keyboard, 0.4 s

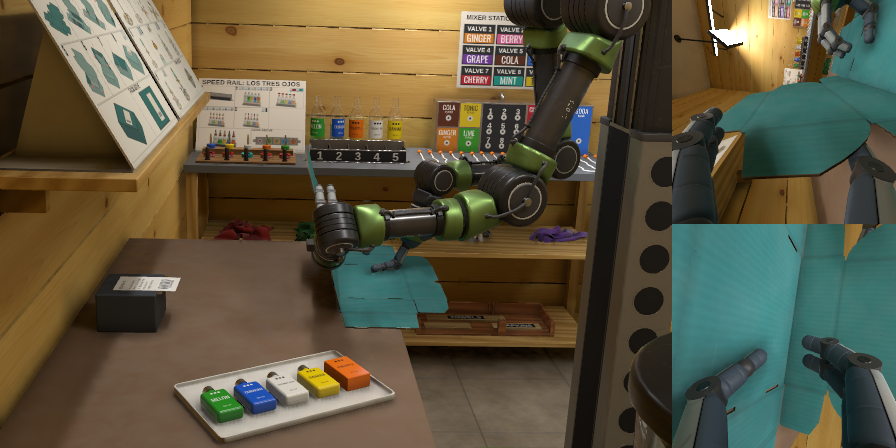R 99 584 1843, -76 51 -40, -45 -86 -24, 38, tips 0 -27 145, 12 28 147, -12 28 147. L -11 459 1659, -10 -6 99, -1 100 6, 126, tips 0 75 145, 12 -74 147, -12 -74 147. Base. Camera 1422, 1 27 96, 100 -3 0

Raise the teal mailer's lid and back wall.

R> z35 L> a29 f30 s5 k1 q2 x29 thumb 0 -19 -1 index 0 19 0 middle 0 19 0
